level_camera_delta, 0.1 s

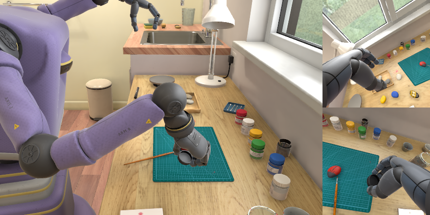R 70 392 554, -25 88 41, 91 36 -22, 32, tips 17 15 105, 26 62 107, 7 62 107. L -57 124 949, 12 98 -18, -99 10 -11, 51, tips 17 -9 107, 26 -76 107, 7 -76 107. Camera 471, 0 42 91, 100 -1 0

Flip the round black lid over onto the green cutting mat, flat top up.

R493487528515503510485t500507499i500495498m500497499 L504509493493505494512t500508499i500496500m500496499
